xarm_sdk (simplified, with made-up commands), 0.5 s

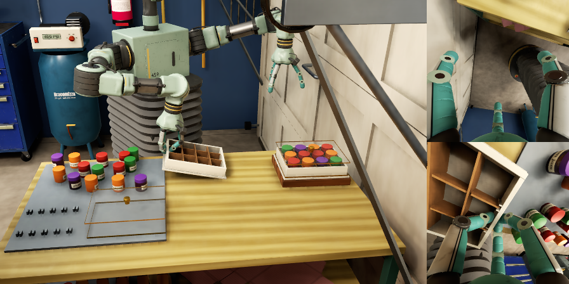R 423 -207 79, -9 -18 -98, -58 -79 20, 1, tips 0 -15 145, 5 2 145, -4 3 146. L 490 307 234, 0 0 -100, 22 -98 0, 142, tips 0 82 147, 71 -41 147, -71 -41 147. Base. Camera 1550 -906 769, -69 56 -45, 63 78 0
right.set_servo_cartesian([422.9, -206.9, 78.8, 168.4, -1.8, -35.9])
right.set_gripper_position(9)
right.move_thumb(0.0, -15.1, 145.4)
right.move_index(5.5, 2.4, 145.3)
right.move_middle(-4.5, 2.6, 145.6)
left.set_servo_cartesian([489.7, 306.9, 234.4, 179.9, 0.2, 12.5])
left.set_gripper_position(850)
left.move_thumb(0.0, 82.0, 146.6)
left.move_index(71.1, -41.0, 146.5)
left.move_middle(-71.1, -41.1, 146.5)
base.move(0.0, 0.0, 0.0)

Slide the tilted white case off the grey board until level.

right.set_servo_cartesian([452.1, -186.9, 51.6, 176.1, -1.7, -34.2])
right.set_gripper_position(151)
right.move_thumb(0.0, 7.8, 131.8)
right.move_index(-22.5, -12.7, 121.3)
right.move_middle(24.2, -14.2, 119.6)
left.set_servo_cartesian([489.6, 306.9, 234.5, 180.0, 0.2, 12.5])
base.move(-0.2, 0.1, 0.0)
